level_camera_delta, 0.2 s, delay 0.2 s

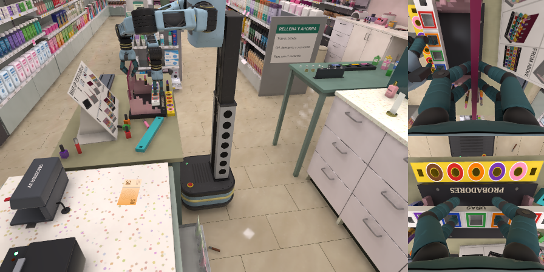R -253 617 1314, 0 100 1, 17 1 -99, 54, tips 19 -35 131, 19 35 131, -19 40 131, -19 -40 132. L -395 503 1288, 0 100 0, -99 0 -17, 1, tips 18 7 129, 19 -10 130, -19 -10 130, -19 7 130. Base. Camera 1610, 2 58 81, 100 -3 0

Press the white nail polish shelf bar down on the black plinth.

R500499500500500500501t500500500i500500500m500456487r500544486 L500498500500500500499t500472481i500541466m500541467r500460465 B500500500
